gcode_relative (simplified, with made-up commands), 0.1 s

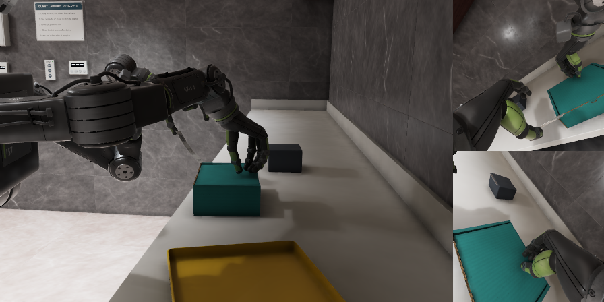R 592 6 89, 2 8 -100, 89 46 5, 9, tips 15 34 125, 21 58 126, 4 58 125, -12 58 122, -28 60 110. L 473 171 169, 43 -3 -90, -90 4 -43, 73, tips 15 1 124, 24 -87 126, 7 -87 125, -10 -40 66, -21 -39 59. Base. Camera 472 -983 319, 8 98 -19, 100 -8 1

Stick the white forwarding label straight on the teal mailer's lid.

T1 G91 G1 X-1.2 Y-0.1 Z-4.9 A0.0 B0.0 C0.0 S7.8
T2 G91 G1 X0.4 Y0.0 Z-0.2 A0.0 B0.0 C0.0 S69.1
T2 M100 (thumb) 0.4 -1.6 -0.8
